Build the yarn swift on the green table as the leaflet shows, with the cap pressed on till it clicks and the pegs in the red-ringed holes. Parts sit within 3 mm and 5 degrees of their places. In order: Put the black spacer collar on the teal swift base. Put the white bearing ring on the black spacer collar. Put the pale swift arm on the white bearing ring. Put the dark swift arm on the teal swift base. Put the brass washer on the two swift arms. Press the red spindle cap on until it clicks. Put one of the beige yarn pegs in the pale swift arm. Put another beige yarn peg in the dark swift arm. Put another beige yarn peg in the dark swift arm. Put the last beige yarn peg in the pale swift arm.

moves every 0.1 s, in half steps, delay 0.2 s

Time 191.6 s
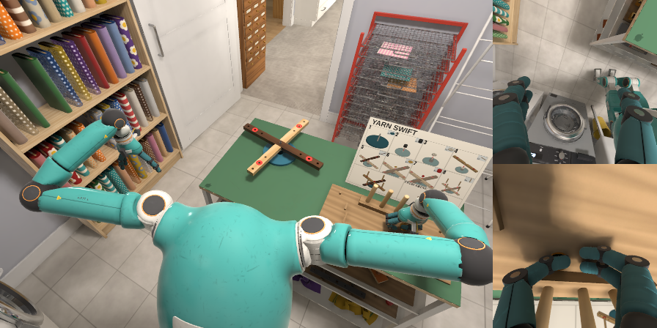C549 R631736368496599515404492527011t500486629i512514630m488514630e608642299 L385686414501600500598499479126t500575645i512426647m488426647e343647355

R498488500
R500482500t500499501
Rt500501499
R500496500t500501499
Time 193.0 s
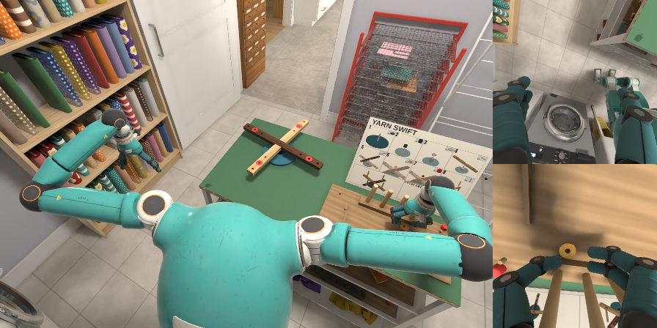C549 R635725367496600503404496528034t500474629i512525630m488525631e608641301 L385686414501600500598499479126t500575645i512426647m488426647e343647355

hold
R500500500
hold
hold
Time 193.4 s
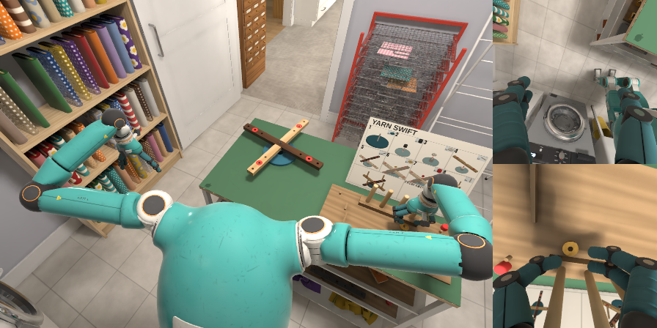C549 R636724367496600503404496528034t500474630i512525630m488525631e608641301 L385686414501600500598499479126t500575645i512426647m488426647e343647355

hold
Rt500507500i500492500m500492500
Ri500489500m500489500
Rm500493500
Ri500495500m500495500
Rt500501500i500498500
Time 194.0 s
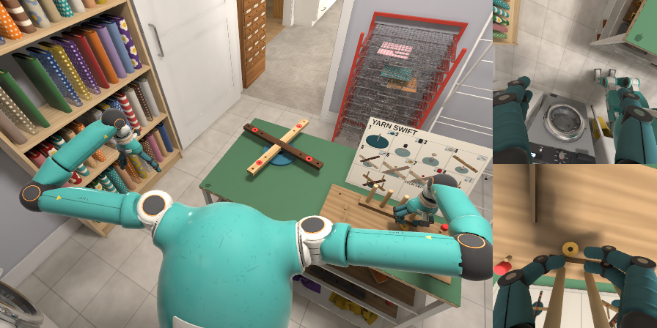C549 R636724367496600503404496528020t500480630i512516630m488517631e608641301 L385686414501600500598499479126t500575645i512426647m488426647e343647355

Rt500502500m500498500
Rt500504500
Rt500501499i500499499m500498499
Rt500504497i500496498m500496498
Rt500501499i500499500m500499500
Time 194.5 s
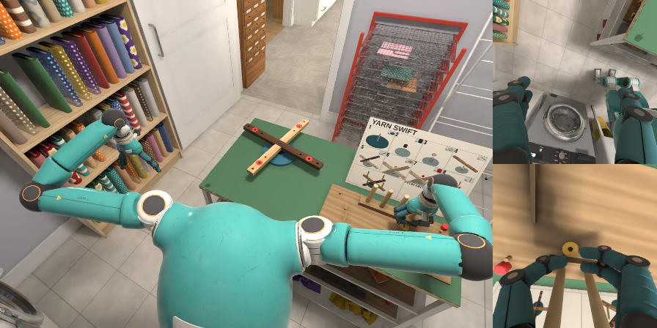C549 R636724367496600503404496528015t500483630i512515630m488514631e608641301 L385686414501600500598499479126t500575645i512426647m488426647e343647355

R497508506504500503500t500504498i500497499m500497499
R492524513509500508500t500500501i500502501m500502501
R492538513510500510500t500500502
R495548507t500499502i500502501
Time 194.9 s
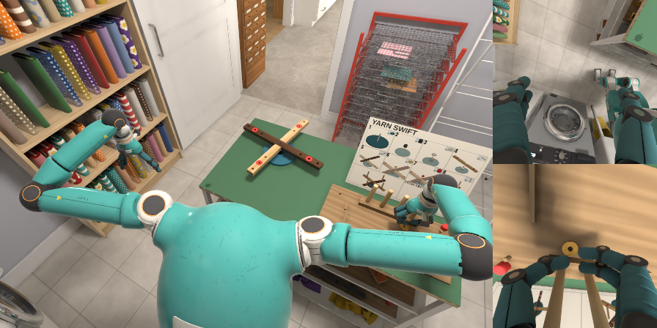C549 R635725367496600504404495528010t500485628i512513630m488512630e608642301 L385686414501600500598499479126t500575645i512426647m488426647e343647355

R498544502
R500532500
R500520498
hold
